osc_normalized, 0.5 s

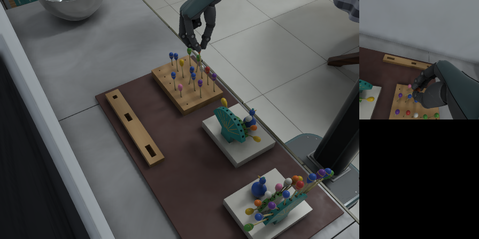R 529 -216 1067, 8 28 -96, 96 -28 -1, 2, tips 15 39 124, 24 53 125, 7 58 126, -10 42 56, -22 41 51. Base. Camera 905 301 1585, -32 -52 -79, -85 53 0

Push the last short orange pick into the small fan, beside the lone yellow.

[-0.045, 0.507, -0.216, 0.363, -0.148, 0.328, 1.00, 0.000, 0.000, 0.000, 0.000, 0.000, 0.000, 0.000, 0.000, 0.000, 0.000, 0.000, 0.000, 0.000, 0.000, 0.000, 0.000, 0.000, 0.000]
